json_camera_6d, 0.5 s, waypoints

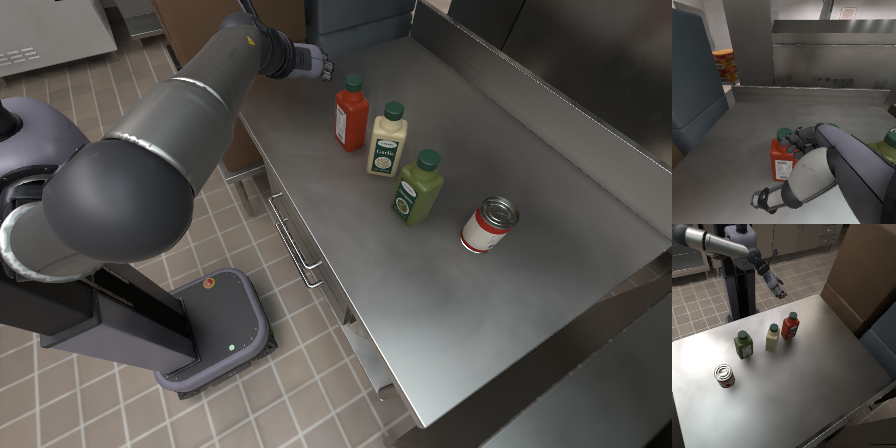R -66 -308 591, -21 -23 95, 98 -11 19, 64, tips 13 1 105, 18 78 105, 3 78 105, -10 79 102. Camera 1495, 2 -52 -85
{"arm": {"position": [-0.066, -0.308, 0.591], "rotation": [-0.058, -0.967, -0.250, 0.976, -0.107, 0.190], "gripper": 0.064, "thumb": [0.013, 0.001, 0.105], "index": [0.018, 0.078, 0.105], "middle": [0.003, 0.078, 0.105], "ring": [-0.010, 0.079, 0.102]}}

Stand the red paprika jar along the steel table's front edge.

{"arm": {"position": [0.031, -0.310, 0.621], "rotation": [0.311, -0.950, 0.002, 0.938, 0.307, -0.163], "gripper": 0.064, "thumb": [0.013, 0.001, 0.104], "index": [0.018, 0.077, 0.105], "middle": [0.003, 0.078, 0.105], "ring": [-0.010, 0.078, 0.102]}}
